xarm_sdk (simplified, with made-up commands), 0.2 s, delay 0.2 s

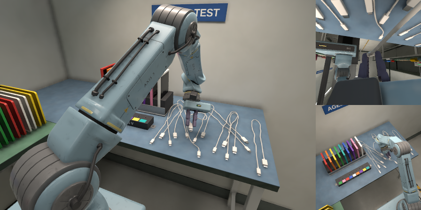R 517 -135 892, -64 -12 -76, 39 -90 -19, 14. Camera -77 -248 1271, 82 34 -45, 38 -92 0
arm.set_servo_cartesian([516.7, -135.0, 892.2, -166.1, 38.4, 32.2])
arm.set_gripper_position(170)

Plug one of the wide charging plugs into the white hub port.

arm.set_servo_cartesian([526.3, -61.7, 913.2, -162.3, 16.7, 47.8])
arm.set_gripper_position(0)
